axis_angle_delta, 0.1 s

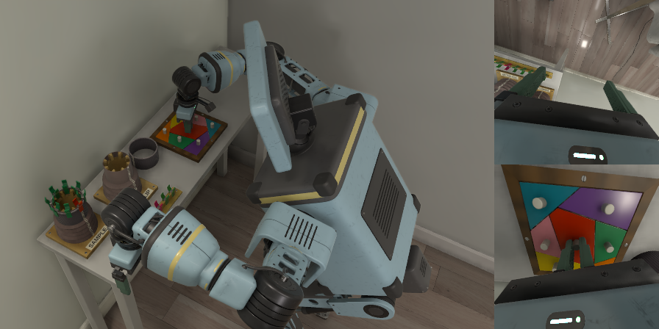R 573 -163 28, 1 1 -100, -20 98 0, 12. L 370 470 281, 0 0 -100, 0 100 0, 110. Base. Camera 5 883 1267, 20 -61 -77, -93 -37 5

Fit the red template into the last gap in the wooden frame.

right position: 0.0 0.0 -0.1; gripper: 3.2
base: 0.0 0.0 0.0
